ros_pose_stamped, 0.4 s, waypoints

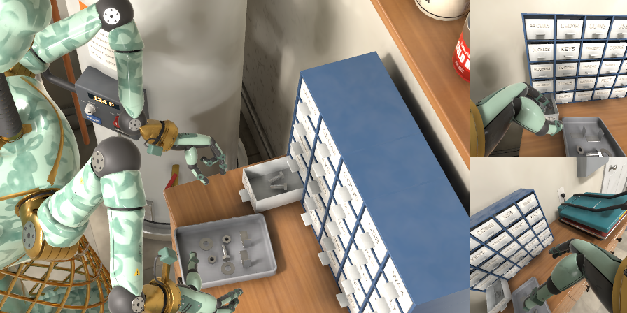R 317 -329 312, 54 66 -52, 54 -75 -39, 81, tips 13 -10 103, 18 89 104, 3 90 105. L 406 -59 165, 21 -67 -71, -97 -23 -7, 16, tips 13 -19 105, 13 -58 105, 5 -37 63. Camera 142 -820 1552, 20 48 -85, 94 -33 3
right_pose: {position: {x: 0.3174, y: -0.3289, z: 0.3123}, orientation: {x: -0.853, y: -0.177, z: -0.382, w: 0.308}}
right_gripper: {position: 0.0806}
right_thumb: {thumb_x: 0.0126, thumb_y: -0.0103, thumb_z: 0.1033}
right_index: {index_x: 0.0178, index_y: 0.0890, index_z: 0.1043}
right_middle: {middle_x: 0.0034, middle_y: 0.0896, middle_z: 0.1053}
left_pose: {position: {x: 0.4065, y: -0.0588, z: 0.1645}, orientation: {x: 0.716, y: -0.584, z: 0.319, w: 0.210}}
left_gripper: {position: 0.0158}
left_thumb: {thumb_x: 0.0128, thumb_y: -0.0191, thumb_z: 0.1047}
left_index: {index_x: 0.0133, index_y: -0.0584, index_z: 0.1054}
left_middle: {middle_x: 0.0051, middle_y: -0.0366, middle_z: 0.0626}

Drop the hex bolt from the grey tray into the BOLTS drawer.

right_pose: {position: {x: 0.3176, y: -0.3289, z: 0.3123}, orientation: {x: -0.853, y: -0.178, z: -0.382, w: 0.308}}
left_pose: {position: {x: 0.3969, y: -0.1255, z: 0.0952}, orientation: {x: 0.680, y: -0.658, z: 0.240, w: 0.218}}
left_gripper: {position: 0.0015}
left_thumb: {thumb_x: 0.0141, thumb_y: -0.0315, thumb_z: 0.1018}
left_index: {index_x: 0.0145, index_y: -0.0468, index_z: 0.1024}
left_middle: {middle_x: 0.0051, middle_y: -0.0366, middle_z: 0.0602}
